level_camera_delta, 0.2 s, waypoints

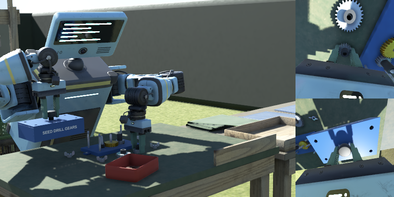R -356 311 1702, 0 100 2, -75 1 -66, 35. L -48 477 1823, 0 100 0, -66 0 75, 34. Base. Camera 490, 0 15 99, 100 2 0

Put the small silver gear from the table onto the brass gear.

R500497501500500500491 L499464500499500501466 B500500500
